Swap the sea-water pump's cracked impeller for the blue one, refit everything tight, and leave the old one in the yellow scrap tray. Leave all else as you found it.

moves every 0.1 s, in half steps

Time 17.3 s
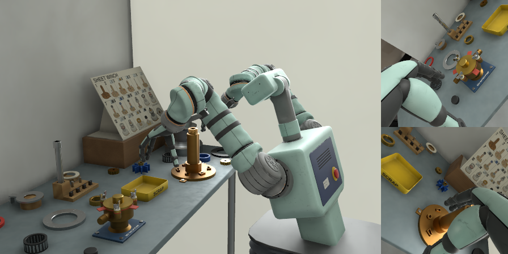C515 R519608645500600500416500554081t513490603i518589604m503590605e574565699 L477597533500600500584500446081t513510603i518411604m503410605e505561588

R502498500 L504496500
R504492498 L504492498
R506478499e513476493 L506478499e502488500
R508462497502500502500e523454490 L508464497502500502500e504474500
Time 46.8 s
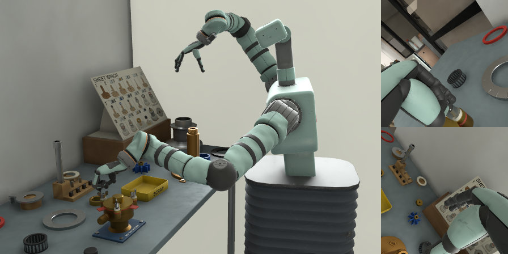C515 R497556675500600500402500520081t513490603i518589604m503590605e552520739 L426637572468594489576533556000t518463568i515463603m505463562e519614550

L541496468i499496501
L548496499i499496501
L539494530i499498501
L512494545
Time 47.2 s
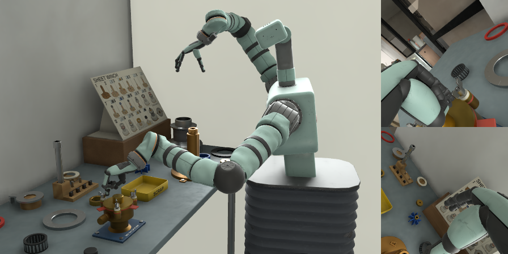C515 R497556674500600500402500520081t513490603i518589604m503590605e552520739 L433637573468594489576533556000t518463568i514457605m505463562e524613545

L481494546
L462496522
L454496494
L473496465i499499500
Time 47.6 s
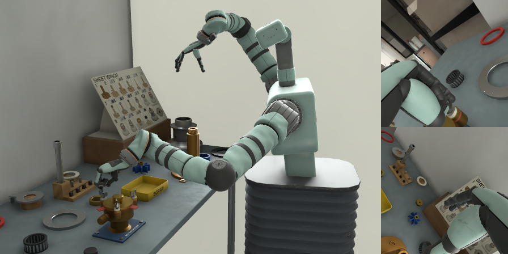C515 R497556675500600500402500520081t513490603i518589604m503590605e552520739 L426636576468594489576533556000t518463568i515462604m505463562e518615551

L503496452i499497501
L532496463e529484467
L550496487
L544496518i499498501
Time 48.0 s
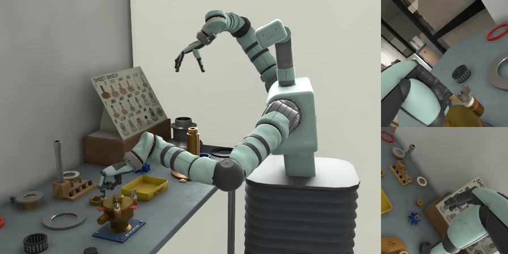C515 R497556675500600500402500520081t513490603i518589604m503590605e552520739 L432636570468594488576533556000t518463568i514456606m505463562e524612544

L526496543
L491496547i500504499
L466496535i500503499
L459496506i500504499
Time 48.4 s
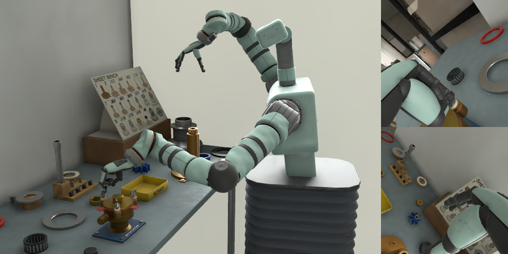C515 R497556675500600500402500520081t513490603i518589604m503590605e552520739 L429636578468594489576533556000t518463568i514459605m505463562e520615549

L466496477
L487494465
L509494467
L518494480
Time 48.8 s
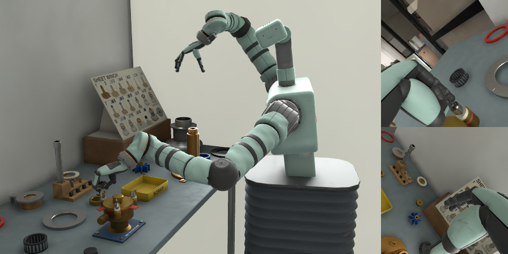C515 R497556675500600500402500520081t513490603i518589604m503590605e552520739 L426636571468594489576533556000t518463568i514460604m505463562e520613548

L517496492
L510496501
hold
hold
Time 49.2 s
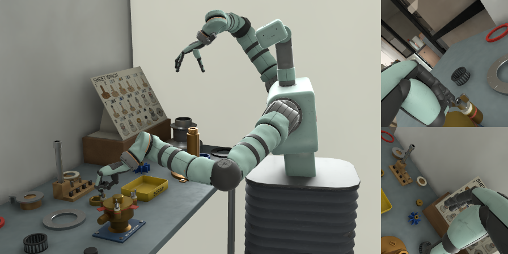C515 R497556675500600500402500520081t513490603i518589604m503590605e552520739 L428636570468594489576533556000t518463568i514460604m505463562e522612546

hold
L504496500
hold
L500496502
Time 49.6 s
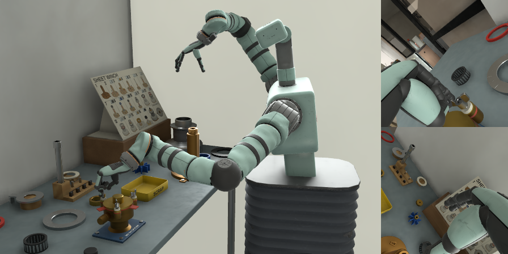C515 R497556675500600500402500520081t513490603i518589604m503590605e552520739 L428636570468594489576533556000t518463568i514460604m505463562e522612546

L491494505
L489486507e487490507
L495474508
L513466507
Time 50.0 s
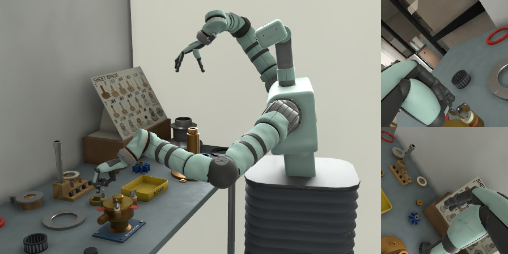C515 R497556675500600500402500520081t513490603i518589604m503590605e552520739 L426633571468594489576533556000t518463568i514460604m505463562e520611547

L539464510
L565470514
L588484521
L588504521
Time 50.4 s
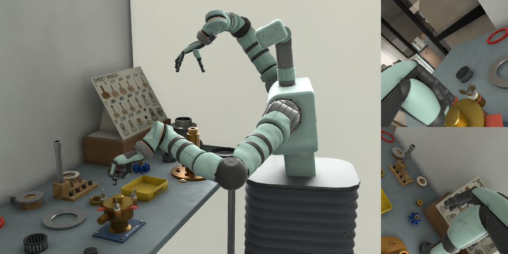C515 R497556675500600500402500520081t513490603i518589604m503590605e552520739 L441629574467594489576533556000t518463568i514460604m505463562e526610542

L567522517
L541530510
L520530506
L506524503e504504498
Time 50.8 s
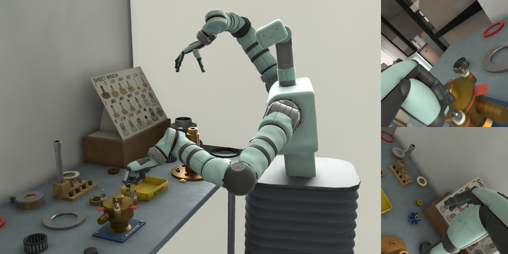C515 R497556675500600500402500520081t513490603i518589604m503590605e552520739 L448636576468594489576533556000t518463568i514460604m505463562e531613540

L502516502
L504506496
L509500489
L514496485
